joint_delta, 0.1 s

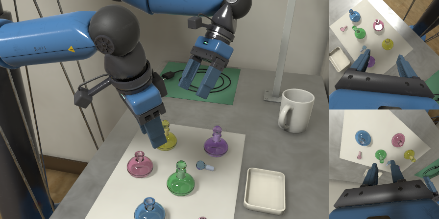R joints 7 -11 115 16 -96 -46, 400 -195 960, 16 26 -95, -67 74 8, 37. L joints -10 12 82 34 -106 55, 430 35 945, -32 -48 -81, -66 73 -17, 76. Torso joints 830. Base. Camera 576 -736 1344, -23 83 -51, 96 27 0

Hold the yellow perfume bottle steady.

R465484495531532452500 L524488467555526533500 B500500500
